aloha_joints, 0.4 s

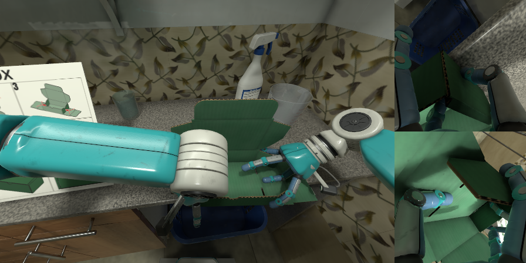R joints 5 10 -4 87 56 -93 -87, 345 -167 25, -10 70 -71, -3 71 70, 81, tips 0 -22 120, 67 0 122, 0 73 123, -70 0 121. L joints 44 10 -85 91 27 -89 16, 318 17 19, 28 10 -95, -22 97 3, 3, tips 0 9 120, 76 0 121, 0 -8 120, -76 0 121. Torso joints 646. Base. Head 0 45. Camera 156 0 383, 71 0 -71, 0 -100 0
[0.775, 0.172, -1.483, 1.592, 0.479, -1.554, 0.282, 0.02, 0.000, 0.009, 0.120, 0.076, 0.000, 0.121, 0.000, -0.008, 0.120, -0.076, 0.000, 0.121, 0.089, 0.183, -0.073, 1.517, 0.971, -1.618, -1.524, 0.64, 0.000, -0.022, 0.120, 0.067, 0.000, 0.122, 0.000, 0.073, 0.123, -0.070, 0.000, 0.121, 0.646, 0.000, 0.000, 0.000, 0.001, 0.784]

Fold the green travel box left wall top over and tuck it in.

[0.791, 0.126, -1.490, 1.531, 0.502, -1.609, 0.266, 0.00, 0.000, -0.007, 0.109, 0.076, 0.000, 0.122, 0.000, 0.015, 0.101, -0.076, 0.000, 0.122, 0.094, 0.182, -0.073, 1.488, 0.975, -1.613, -1.543, 0.78, 0.000, -0.039, 0.124, 0.059, 0.000, 0.124, 0.000, 0.073, 0.123, -0.060, 0.000, 0.124, 0.645, 0.000, 0.000, 0.000, 0.001, 0.784]
